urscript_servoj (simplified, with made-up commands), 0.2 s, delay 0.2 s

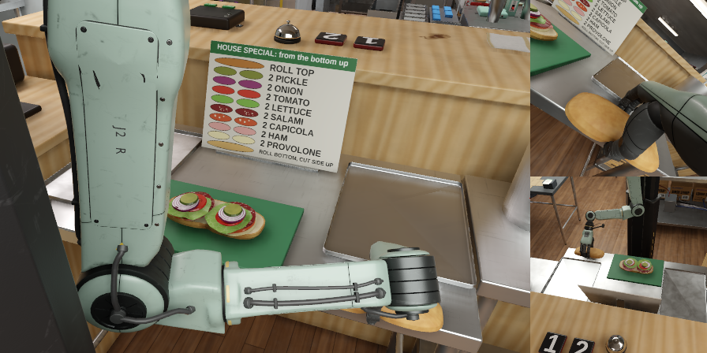R joints 40 -16 108 44 -76 -72, 417 -84 11, 15 7 -99, 88 45 16, 72, tips 20 12 149, 27 103 150, 5 105 150, -16 101 146. Torso joints 787. Base. Camera -118 -299 609, 61 58 -54, 70 -71 4
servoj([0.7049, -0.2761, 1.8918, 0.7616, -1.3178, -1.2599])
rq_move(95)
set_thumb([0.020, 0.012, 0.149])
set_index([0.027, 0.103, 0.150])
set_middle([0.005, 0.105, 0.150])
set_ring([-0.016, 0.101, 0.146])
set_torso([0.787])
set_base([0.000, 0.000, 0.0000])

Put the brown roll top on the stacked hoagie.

servoj([0.7047, -0.2768, 1.9062, 0.7561, -1.3290, -1.2489])
rq_move(111)
set_thumb([0.020, 0.015, 0.149])
set_index([0.027, 0.099, 0.150])
set_middle([0.005, 0.100, 0.150])
set_ring([-0.016, 0.096, 0.146])
set_base([0.000, 0.000, 0.0005])
